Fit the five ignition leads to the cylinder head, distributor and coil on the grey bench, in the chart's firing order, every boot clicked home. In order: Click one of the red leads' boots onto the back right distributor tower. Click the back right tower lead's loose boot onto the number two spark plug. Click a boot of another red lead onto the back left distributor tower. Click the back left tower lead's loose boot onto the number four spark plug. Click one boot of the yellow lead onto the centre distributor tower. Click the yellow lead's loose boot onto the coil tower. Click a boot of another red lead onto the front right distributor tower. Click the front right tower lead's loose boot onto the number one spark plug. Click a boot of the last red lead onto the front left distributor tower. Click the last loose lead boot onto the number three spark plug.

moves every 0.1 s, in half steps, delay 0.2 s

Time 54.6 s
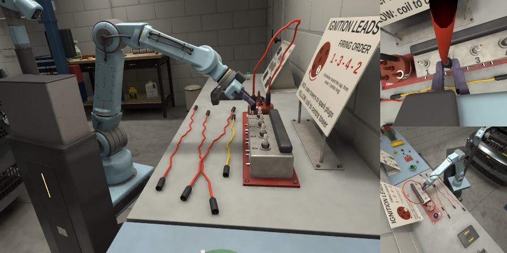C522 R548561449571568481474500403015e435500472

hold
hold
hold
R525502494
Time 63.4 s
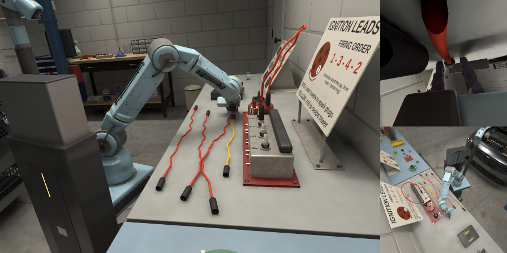C522 R548599546521572566405500530026e475520481

hold
hold
hold
hold
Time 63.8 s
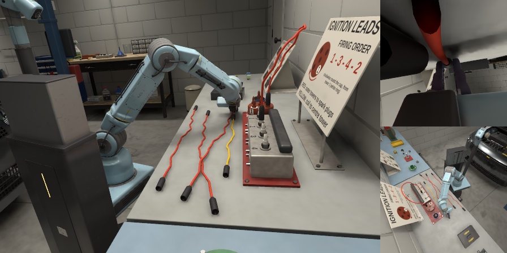C522 R548599546521572566405500530016e475520481

R500482498494496496500
R500464494489490491500
R501458492485482487500
R503464488481478484500
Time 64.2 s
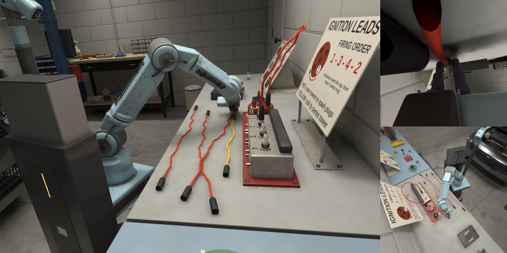C522 R548595546521574564404504527016e472518482

R501464488479476482500
R501466486477476480500
R501468484477476480500
R501468482479476480500
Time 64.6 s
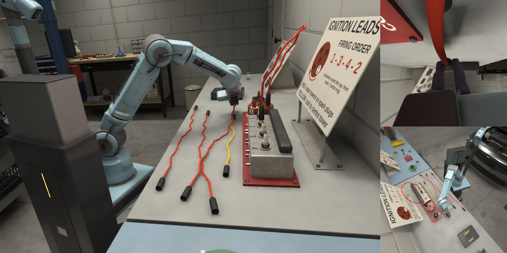C522 R548588543520579557402518510016e468515485

R504468480479476482500
R504470478477474482500
R504470478477474480500
R504470476479476480500
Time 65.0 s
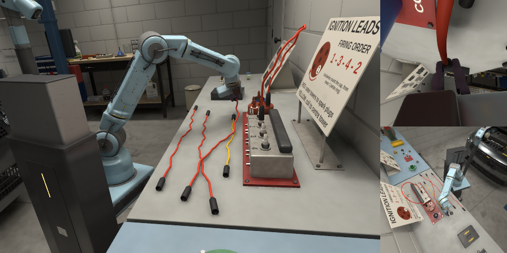C522 R549581539522585548406531488016e464513487

R504470476479476480500
R504470476477476482500
R504472476477476482500
R504470476479476480500
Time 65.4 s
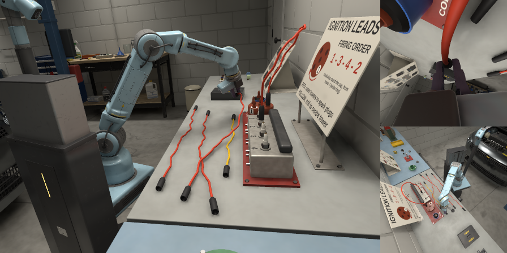C522 R550574533527589537417541462016e461510487

R504470474479476480500
R504472474477476480500
R506476474477476482500
R506476474479476482500e487492489
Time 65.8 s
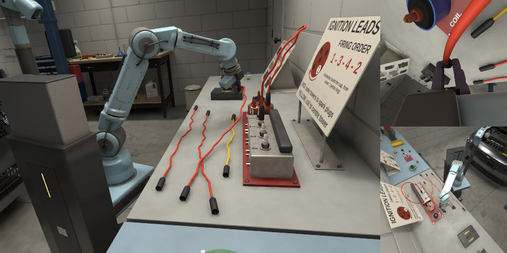C522 R551568529534590529431544443016e457508487

R508480473479476480500
R508480471479476480500
R508484471479476480500
R510486469477476480500
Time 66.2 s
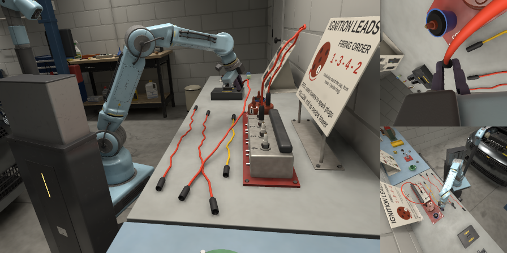C522 R552563522543588520452541423016e454506485

R510488469477476482500
R511490467477476482500
R513494465479476480500
R513496465479476480500
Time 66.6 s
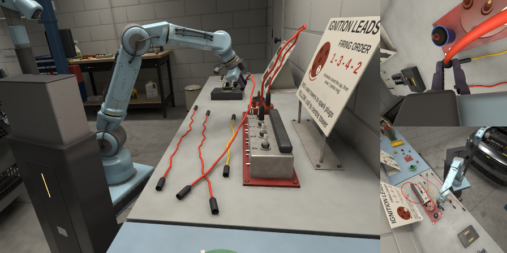C522 R554560515552584514473532409016e450505483

R515498465477476480500
R513496465477476480500
R513498465479476480500
R513498463479476480500
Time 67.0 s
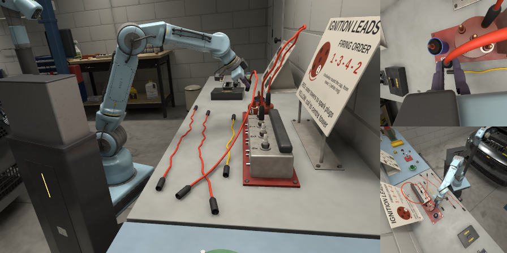C522 R557559508560579512492521403016e448504481

R515500465479476482500
R518502471479476482500
R525508482487484489500
R529512494494494496500
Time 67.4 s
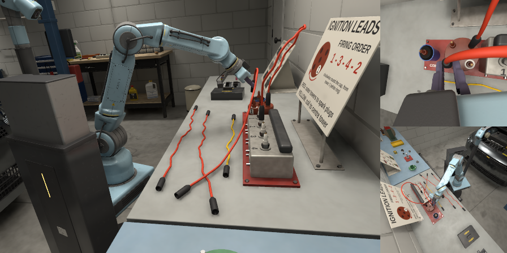C522 R561559500570571512514503401016e447504477

R520510500
R508504501
R502500500
hold
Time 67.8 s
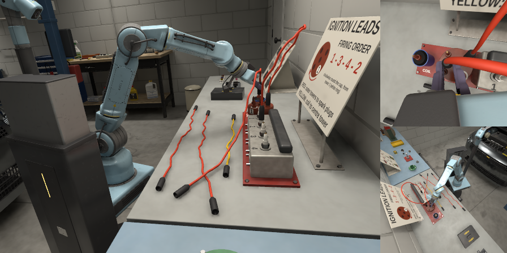C522 R565561499571569512517500401016e451505476

hold
hold
hold
hold
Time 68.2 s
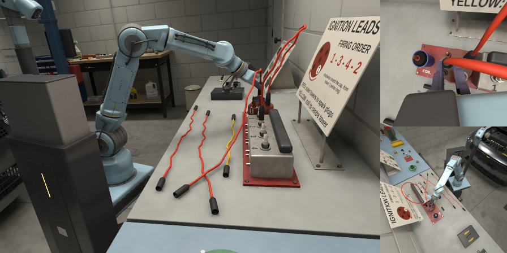C522 R565561499571570512517500401016e451505476

hold
R516500503
R530502506
R536504507498500500500
R532504505
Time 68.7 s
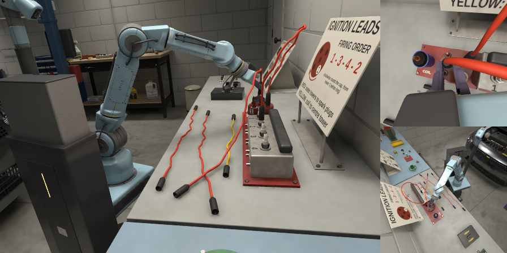C522 R568562499571570512517500401016e454507476

R520512504
R506518500
R500520500
R500522500
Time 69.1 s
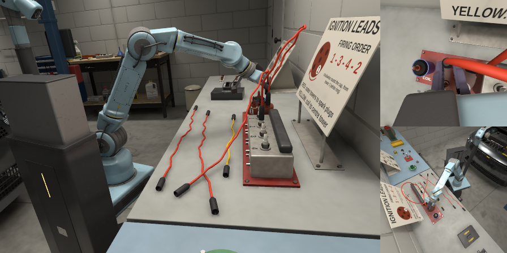C522 R573564500571569512517499401016e459509477

R500514500
R500506500
hold
hold
